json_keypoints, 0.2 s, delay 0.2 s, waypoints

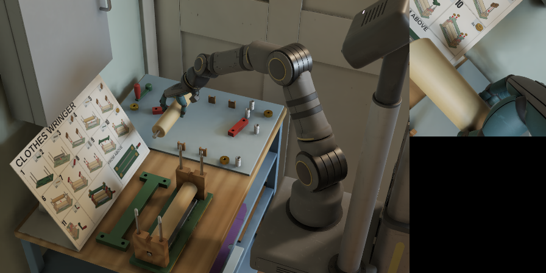R 548 -191 118, 0 0 -100, 100 0 0, 35, tips 13 15 104, 17 62 105, 3 63 105. Base. Camera -86 1102 1249, 29 -70 -65, -93 -38 -1
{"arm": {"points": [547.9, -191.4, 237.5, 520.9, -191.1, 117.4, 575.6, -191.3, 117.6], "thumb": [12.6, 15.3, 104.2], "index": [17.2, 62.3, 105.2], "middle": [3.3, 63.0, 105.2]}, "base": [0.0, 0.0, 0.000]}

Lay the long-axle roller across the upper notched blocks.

{"arm": {"points": [539.8, -65.2, 297.5, 519.9, -64.9, 177.4, 560.7, -65.0, 177.6], "thumb": [13.8, 35.8, 99.3], "index": [16.9, 48.5, 102.2], "middle": [3.6, 55.2, 103.0]}, "base": [0.0, 0.7, 0.000]}
